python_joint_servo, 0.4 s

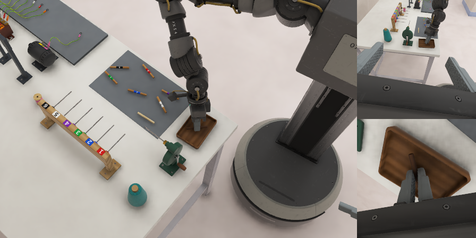R joints 59 80 -101 127 -35 -27 -8, 340 -390 23, 27 21 -94, -75 -57 -34, 7. L joints 67 40 -36 118 -65 22 -108, 462 78 414, -5 -93 -37, -98 11 -16, 110. Torso joints 777. Camera 909 -140 1286, -39 -23 -89, -52 85 1
right.servo_j([1.024, 1.390, -1.756, 2.215, -0.614, -0.469, -0.141])
right.gripper.move(0.007)
left.servo_j([1.165, 0.697, -0.627, 2.060, -1.133, 0.390, -1.892])
left.gripper.move(0.110)
torso.move(0.777)

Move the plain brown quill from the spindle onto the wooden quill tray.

right.servo_j([1.023, 1.390, -1.756, 2.214, -0.615, -0.469, -0.140])
right.gripper.move(0.022)
